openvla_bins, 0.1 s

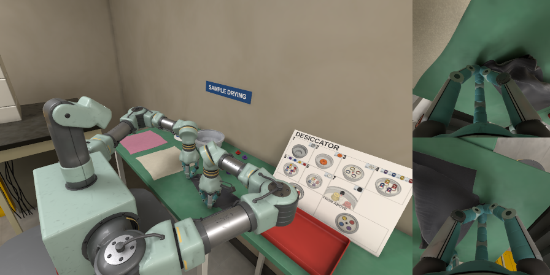R 17 270 822, -1 90 44, -89 20 -41, 0, tips 0 -1 146, 6 6 146, -7 7 146. L -79 184 984, -1 90 44, 94 -15 32, 0, tips 0 4 148, 8 -5 149, -6 -8 150. Base. Camera 616, 3 -90 -44

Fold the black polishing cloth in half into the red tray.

128 129 129 128 128 128 6 128 128 128 128 128 128 128 128 128 128 127 128 128 128 128 0 128 124 126 122 131 125 133 131 125 128 128 128
